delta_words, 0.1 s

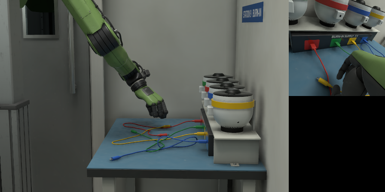R 55 367 1746, 21 96 16, 61 0 -79, 7, tips 18 31 106, 18 62 108, 6 43 74, -10 40 66. Base. Camera 406, 0 16 99, 100 1 0

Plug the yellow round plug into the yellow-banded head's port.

R left 1 down 1 away 1 cw 3 open 1t500500499i499500499m500500500r500500500 B500500500
